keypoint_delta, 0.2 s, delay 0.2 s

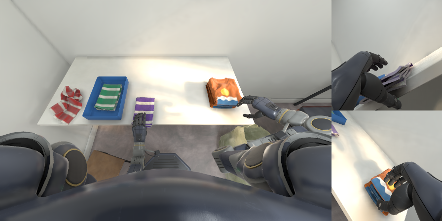R 387 489 263, -19 93 32, -46 -37 81, 44, tips 15 17 125, 21 76 125, 4 76 126, -13 77 122, -28 79 109. L -134 648 269, -1 46 89, 0 89 -46, 90, tips 15 6 125, 21 -99 126, 4 -99 125, -13 -100 121, -28 -100 105. Base. Head 0 62. Camera 666, 0 88 47, 100 0 0

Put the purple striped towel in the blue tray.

R500500500502502497498498504m500500500 L500494499501496502501504498t500500500i500501500m500500500r500500500l500500500 B500500500
